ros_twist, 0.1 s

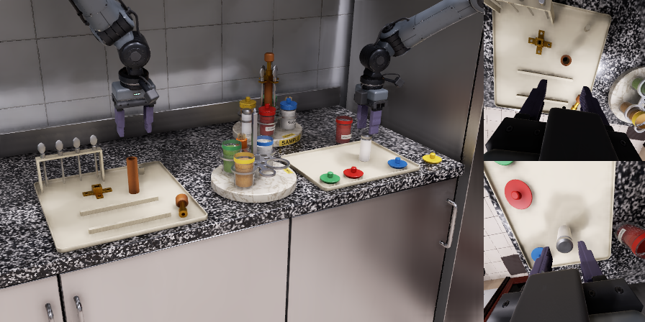R 212 -319 951, 0 0 -100, 100 0 0, 46. L 252 375 1041, 21 0 -98, 0 -100 0, 59. Base. Camera -1056 720 1522, 83 -41 -39, -44 -90 1

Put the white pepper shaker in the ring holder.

right_twist: {linear: {x: 0.002, y: -0.001, z: -0.100}, angular: {x: 0.00, y: 0.00, z: 0.00}}
right_gripper: {position: 0.046}
left_twist: {linear: {x: 0.000, y: 0.000, z: 0.000}, angular: {x: 0.00, y: 0.00, z: 0.00}}
left_gripper: {position: 0.059}
cmd_vel: {linear: {x: 0.000, y: 0.000}, angular: {z: 0.00}}
